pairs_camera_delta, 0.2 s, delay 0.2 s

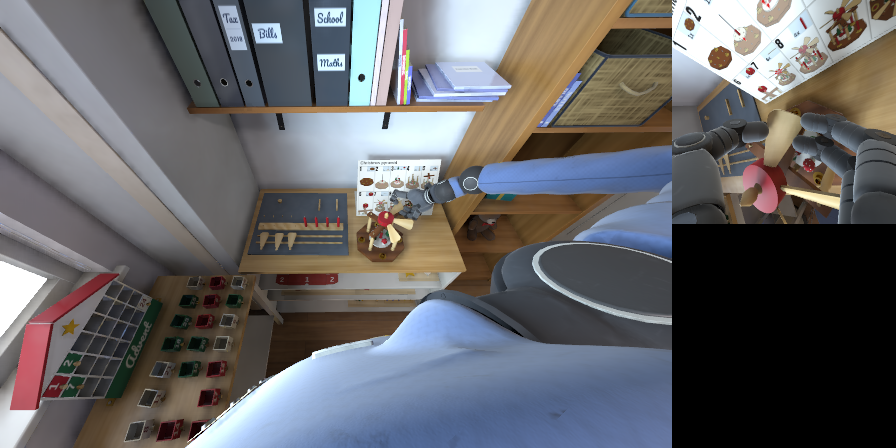R 289 -78 1027, -38 15 91, 74 64 21, 32, tips 0 -30 158, 15 29 160, -15 22 160. Base. Head -23 53. Camera 979, -1 -60 -80

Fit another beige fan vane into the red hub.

position x=+14 y=+15 z=-11 rotation rx=+0.4 ry=+8.9 rz=+11.3 grip=-15 thumb thumb_x=+0 thumb_y=+3 thumb_z=-2 index index_x=+0 index_y=-3 index_z=-1 middle middle_x=+0 middle_y=-2 middle_z=-1 | base forward=+0 left=+0 turn_left=+0.0 | head pan=+0.1 tilt=-0.1
